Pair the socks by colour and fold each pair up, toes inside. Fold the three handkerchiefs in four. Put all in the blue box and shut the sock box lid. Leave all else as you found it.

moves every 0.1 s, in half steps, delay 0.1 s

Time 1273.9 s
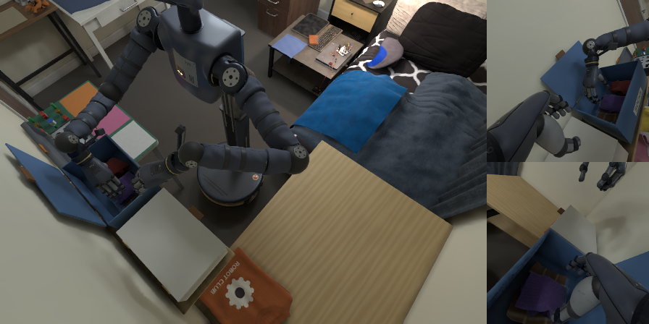C565 R369731336503600496571495430083t515496624i521592625m504597625r488595621l472597606e354709427 L421694320470595493593531521050t515486624i521421626m504421625r488420621l473418609e534680333

R493446518492514491500t500511500i500496500m500495500r500495500l500490503
R492448519491514492500t500505500i500498500m500496500l500495502
R492450519491516492500t500502500m500499500r500493500l500493500e479502527
R490456521490520494500t500513500i500492500m500495500r500493500l500495499
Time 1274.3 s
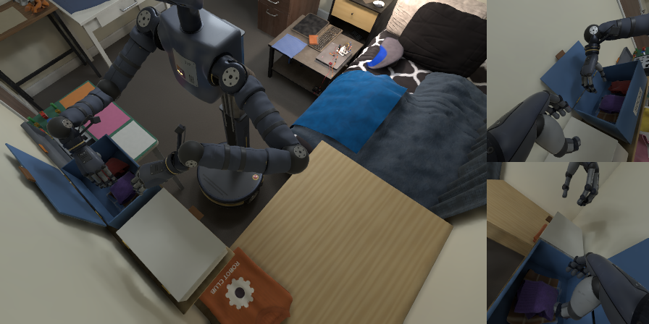C565 R367719340508599489563486423063t515508624i521585625m504586625r488586621l473587610e351710432 L421694320470595493593531521050t515486624i521421626m504421625r488420621l473418609e534680333

R493458520487522494500t500507500m500493500r500494500l500497499
R492462522487524494500t500511500i500488500m500488500r500488500l499492500
R490466523487528494500t500510500i500488500m500488500r500488500l499488500
R490468523487528494500t500510500i500488500m500488500r500488500l500488500
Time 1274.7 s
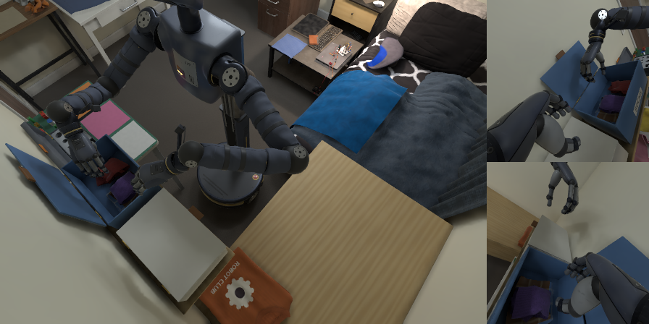C565 R366710344510597478548476416045t515517624i521576625m504578625r488576621l473580609e348712439 L421694320470595493593531521050t515486624i521421626m504421625r488420621l473418609e534680333

R490470523488526495500t500508500i500495500m500495500r500495500l500495500
R488472524488526495500t500503500i500497500m500495500r500497500l500496500
R489472522485528495500t500504499i500497499m500498499
R490472521487528497500t501515495i500490497m500494498
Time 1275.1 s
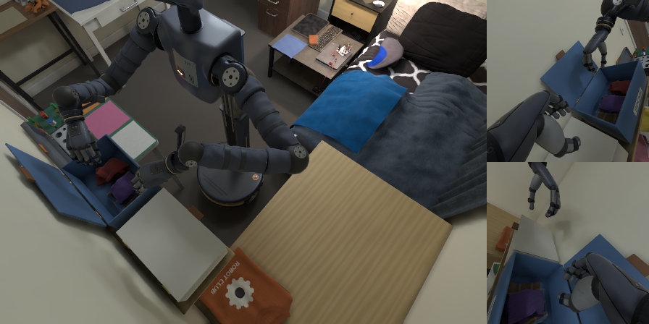C565 R363702349507594465526465410023t515528625i521565625m504566625r488565621l472568609e346717448 L421694320470595493593531521050t515486624i521421626m504421625r488420621l473418609e534680333

R492472519488526495500t500504499i500498500m500499500
R488472516488526495500t501509497i500496499m500498499
R490472515487526497500t499492503i500505502m500501501
R491472511487526500500
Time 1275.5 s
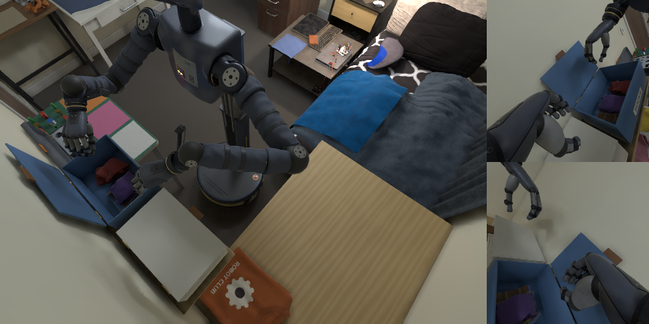C565 R361696353503590457508456410010t516537622i521560624m504563624r488565621l472567609e347719451 L421694321470595493593531521050t515486624i521421626m504421625r488420621l473418609e534680333

R491472511490524502500
R494474510490524502500
R495474509490524502500t500499500
R493476508492522501500
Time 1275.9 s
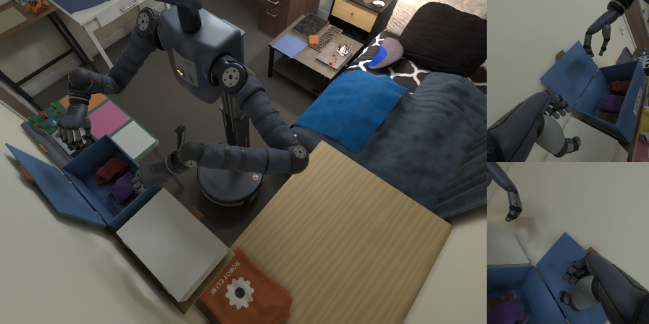C565 R358690355494586449492448415020t515530625i521564626m504564625r488565621l472567609e348721451 L421694320470595493593531521050t515486624i521421626m504421625r488420621l473418609e534680333

R495476506492520501500
R495478506493518502500
R495480506492518503500
R498482506493516502500
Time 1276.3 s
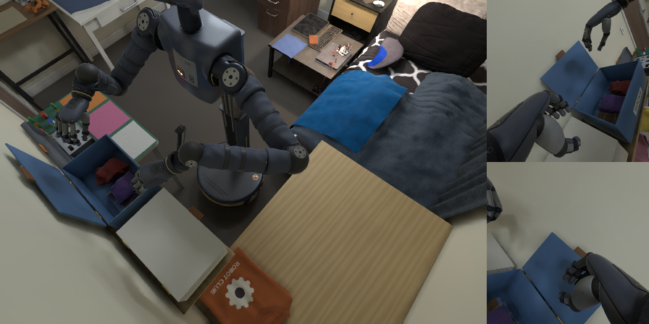C565 R357685356485582445479443420020t515529625i521564626m504564625r488565621l472567609e350721449 L421694320470595493593531521050t515486624i521421626m504421625r488420621l473418609e534680333

R499484504494516500500
R497486503496514502500
R497488503496510502500
R499492502497506500500
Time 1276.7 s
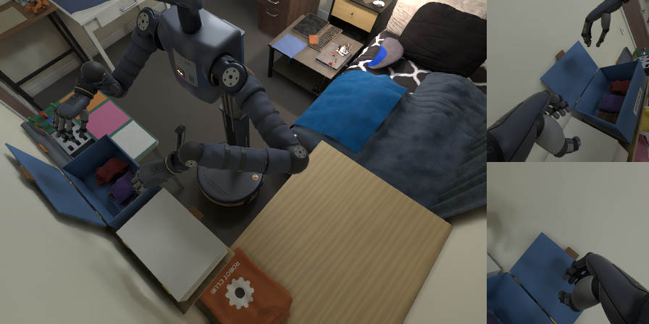C565 R356681357476579444470439427020t515529625i521564626m504564625r488565621l472567609e351721446 L421694320470595493593531521050t515486624i521421626m504421625r488420621l473418609e534680333

hold
hold
hold
R500496494499502502500t500493500i500508500m500508500r500508500l500507500
R499490489496504505500t500492500l500508500
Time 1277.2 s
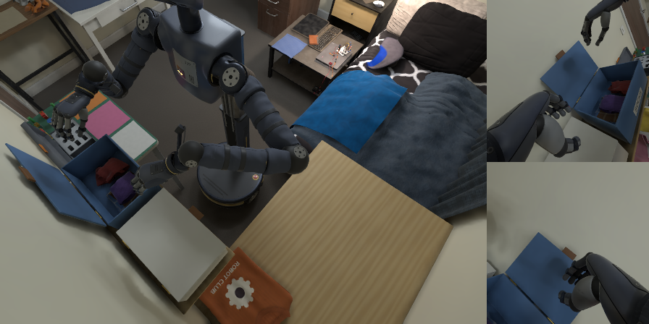C565 R355680357476579443468438428020t515529625i521564626m504564625r488565621l472567609e351721445 L421694321470595493593531521050t515486624i521421626m504421625r488420621l473418609e534680333

R499486483495506503500
R497484482492506503500
R497482479492506503500
R497482476492508506500
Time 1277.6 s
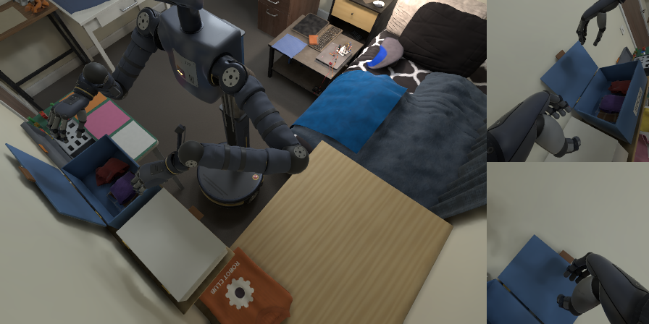C565 R355677353471575441467434433035t515521625i521572626m504572625r488573621l472575609e353720441 L421694320470595493593531521050t515486624i521421626m504421625r488420621l473418609e534680333

R495480475492510506500e497486485
R494480471490510505500e485478490
R492482469489510506500e492482488 L500500500
R490484468489510506500e493482486
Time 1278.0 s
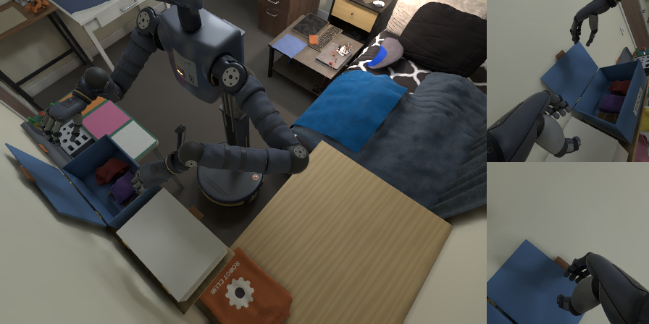C565 R353672347463570438466428440036t515521625i521572626m504572625r488573621l472575609e352716438 L421694320470595493593531521050t515486624i521421626m504421625r488420621l473418609e534680333

R492486467488510505500e491478489
R489486467486512507500e495482488
R487488465489510506500e496480486
R489492464492510506500e492476485
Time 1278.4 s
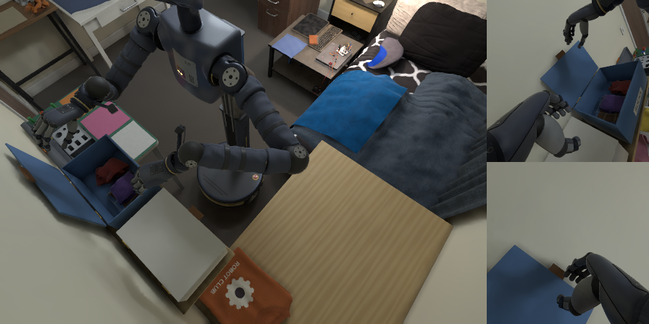C565 R351669339455562436465421449036t515521625i521572626m504572625r488573621l472575609e350711435 L421694320470595493593531521050t515486624i521421626m504421625r488420621l473418609e534680333

R487492465492510506500e497480485
R485492466492508506500
R485494466493508505500
R485496469493508505500
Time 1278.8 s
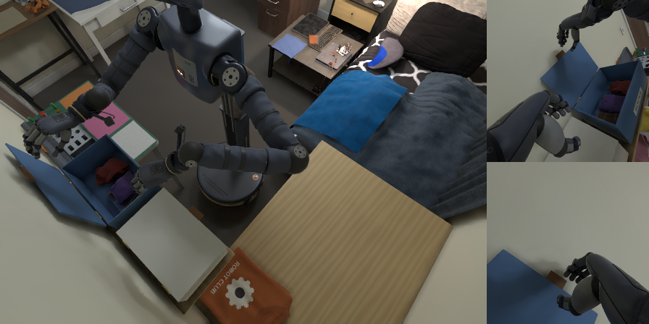C565 R347667331448556436465417456036t515521625i521572626m504572625r488573621l472575609e351708430 L421694320470595493593531521050t515486624i521421626m504421625r488420621l473418609e534680333

R485498471495506503500
R484500473497504503500
R484502476
R484504481
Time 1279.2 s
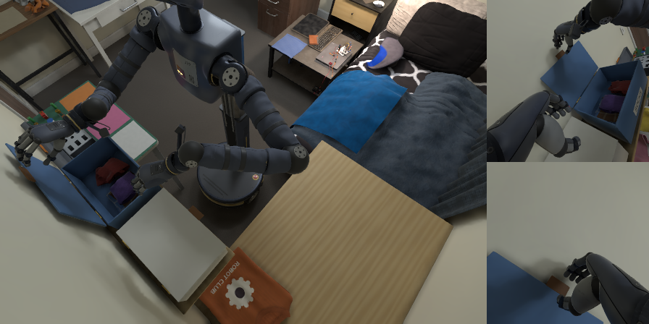C565 R344666325444553437465415460036t515521625i521572626m504572625r488573621l472575609e353707427 L421694320470595493593531521050t515486624i521421626m504421625r488420621l473418609e534680333

R486506485
R489504488
R495502493
hold
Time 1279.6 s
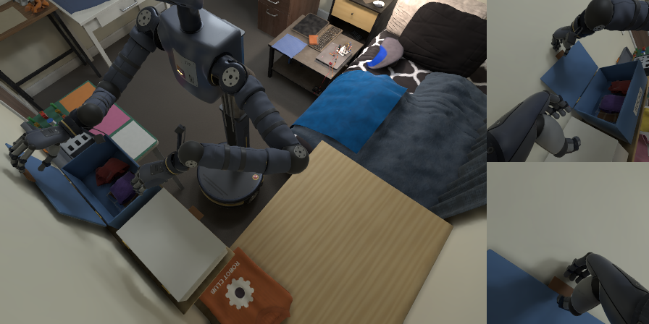C565 R341667321444553437465415460036t515521625i521572626m504572625r488573621l472575609e353706427 L421694320470595493593531521050t515486624i521421626m504421625r488420621l473418609e534680333

hold
hold
R498502499
R495504496
R495506496
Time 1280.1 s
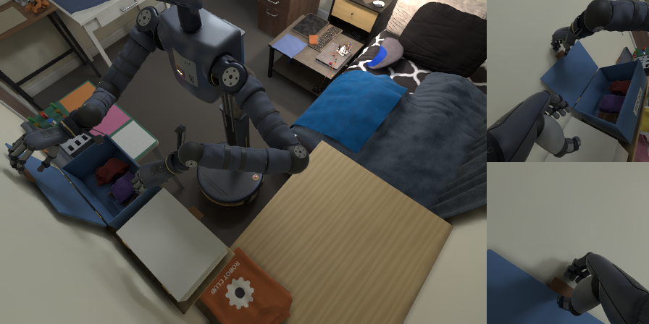C565 R341668321444553437465415460036t515521625i521572626m504572625r488573621l472575609e354706427 L421694320470595493593531521050t515486624i521421626m504421625r488420621l473418609e534680333

R495506496
R497508497
R498510499
R500508500
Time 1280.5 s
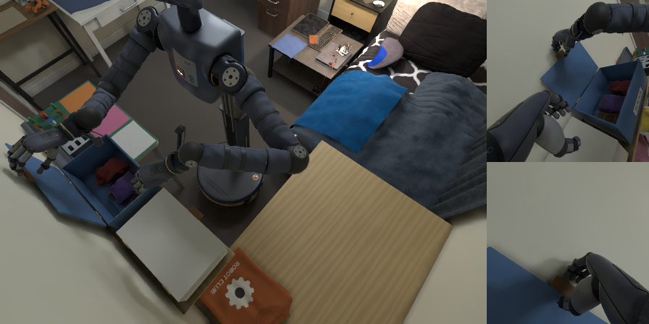C565 R340669320444553437465415460036t515521625i521572626m504572625r488573621l472575609e354707427 L421694320470595493593531521050t515486624i521421626m504421625r488420621l473418609e534680333

R499506502
hold
R500502500
R502502501i500500499e495498503
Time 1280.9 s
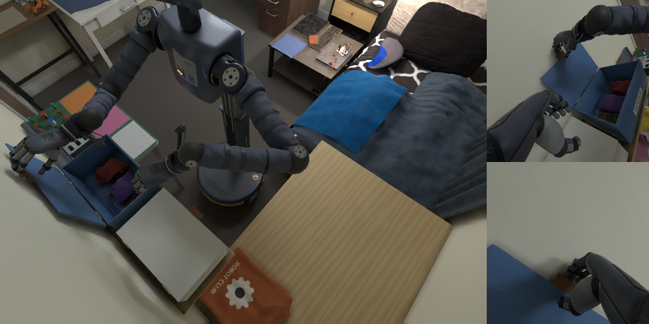C565 R340671320444553437465415460036t515521625i521573626m504573625r488573621l472575609e354708427 L421694320470595493593531521050t515486624i521421626m504421625r488420621l473418609e534680333

R503502505
R506500508
R508500509i501499500
R511498512i501498500
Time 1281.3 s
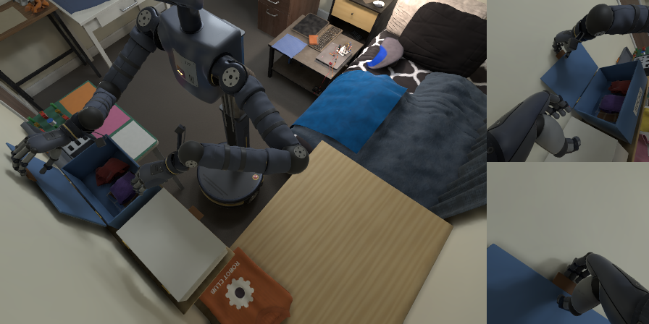C565 R341671321444553437465415460037t515521625i521573625m504573625r488573621l472575609e353708428 L421694320470595493593531521050t515486624i521421626m504421625r488420621l473418609e534680333

R510500513
R510500513i500498500m501498500
R511500515
R513502516
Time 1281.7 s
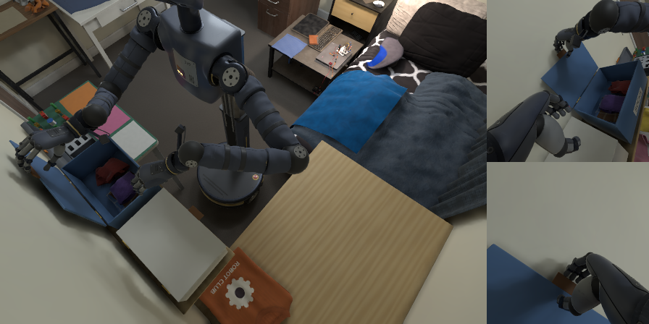C565 R343670324444553437465415460037t515521625i522573625m504573625r488573621l472575609e353709429 L421694320470595493593531521050t515486624i521421626m504421625r488420621l473418609e534680333

R514502515
R514502515i499498500
R512502513m499498499
R512502513
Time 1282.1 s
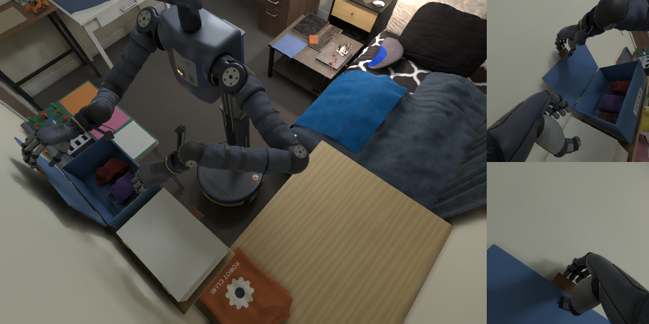C565 R346671328444553437465415460036t515521625i521572625m505573626r488573621l472575609e354711430 L421694321470595493593531521050t515486624i521421626m504421625r488420621l473418609e534680333

R511504515
R511504515e496504507
R511504512i500499500
R505502507m500499500
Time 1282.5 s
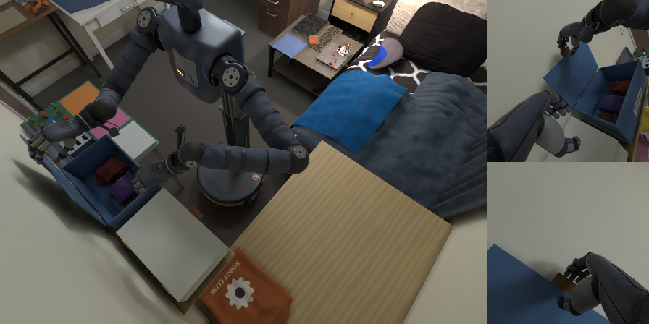C565 R349671331443553437465415460036t515521625i521572625m504572625r488573621l472575609e354712431 L422694320470595493593531521050t515486624i521421626m504421625r488420621l473418609e534680333

hold
hold
R500500500t500502500i500498500r500496500l500496500
R502498504t501508499i500496499m500498500r500494500l500494500
R503498505i500495499
